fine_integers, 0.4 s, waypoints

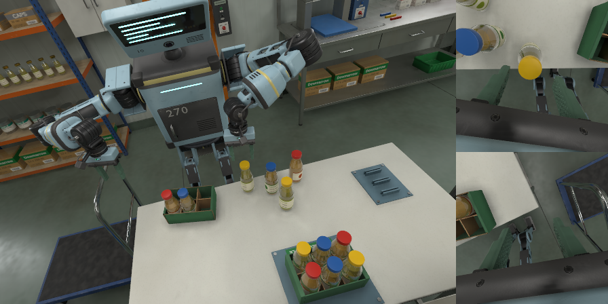R 345 -324 238, 9 -1 -100, -20 -98 -1, 60. L 363 176 205, 9 -1 -100, -21 -98 -1, 63. Base. Camera 1046 101 878, -73 2 -68, 17 97 -15
34471,-32391,23836,-31212,3186,-1500,6015,36338,17616,20498,31185,-3272,1470,6329,0,0,0

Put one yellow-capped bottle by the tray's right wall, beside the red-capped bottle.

34514,-32380,23829,-31214,3185,-1502,6015,36651,17791,15780,31198,-3274,1440,5400,6,29,1
